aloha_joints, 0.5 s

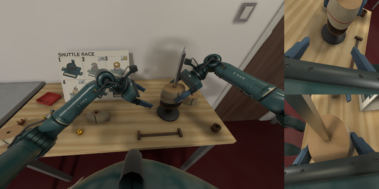R joints 65 51 -60 84 -59 82 -72, 485 -180 149, -15 75 -65, 98 18 -1, 89. L joints 49 21 -47 103 -109 71 -20, 472 -48 143, 15 -75 -64, -98 -20 0, 105. Torso joints 312. Base. Head -4 42. Camera 113 -6 486, 74 -5 -67, -7 -100 0
[0.855, 0.365, -0.813, 1.795, -1.909, 1.240, -0.345, 0.95, 1.132, 0.889, -1.046, 1.473, -1.034, 1.440, -1.256, 0.81, 0.312, 0.000, 0.000, 0.000, -0.067, 0.736]

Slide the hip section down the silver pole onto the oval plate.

[0.855, 0.365, -0.813, 1.793, -1.909, 1.240, -0.346, 0.95, 1.077, 0.878, -1.060, 1.450, -1.058, 1.403, -1.312, 0.72, 0.312, 0.000, 0.000, 0.000, -0.067, 0.736]
